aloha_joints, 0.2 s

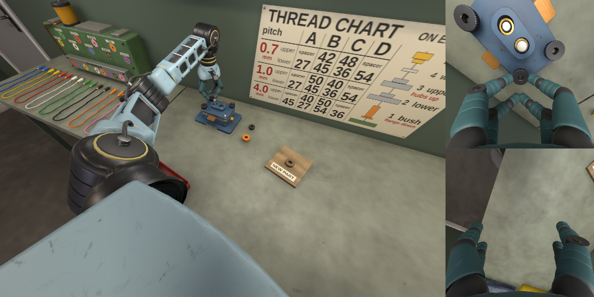R joints 168 50 -147 116 -47 87 172, 376 -248 270, -1 0 -100, 66 75 -1, 112, tips 19 -66 131, 19 66 131, -19 66 131, -19 -66 131. L joints 54 60 -30 61 -119 104 146, 495 550 83, 0 0 -100, -92 39 0, 19, tips 19 19 130, 19 -16 131, -19 -5 130, -19 4 130. Torso joints 682. Base. Head 47 52. Camera 104 56 515, 42 44 -79, 73 -68 0
[0.940, 1.043, -0.521, 1.073, -2.082, 1.822, 2.541, 0.17, 0.019, 0.019, 0.130, 0.019, -0.016, 0.131, -0.019, -0.005, 0.130, -0.019, 0.004, 0.130, 2.933, 0.868, -2.559, 2.025, -0.819, 1.513, 3.001, 1.00, 0.019, -0.066, 0.131, 0.019, 0.066, 0.131, -0.019, 0.066, 0.131, -0.019, -0.066, 0.131, 0.682, 0.000, 0.000, 0.000, 0.816, 0.916]

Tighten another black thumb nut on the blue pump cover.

[0.964, 1.037, -0.548, 1.061, -2.077, 1.820, 2.353, 0.03, 0.019, -0.006, 0.118, 0.019, 0.020, 0.109, -0.019, 0.027, 0.106, -0.019, -0.028, 0.106, 2.934, 0.869, -2.560, 2.026, -0.820, 1.514, 3.001, 1.00, 0.019, -0.066, 0.131, 0.019, 0.066, 0.131, -0.019, 0.066, 0.131, -0.019, -0.066, 0.131, 0.683, 0.000, 0.000, 0.000, 0.816, 0.916]
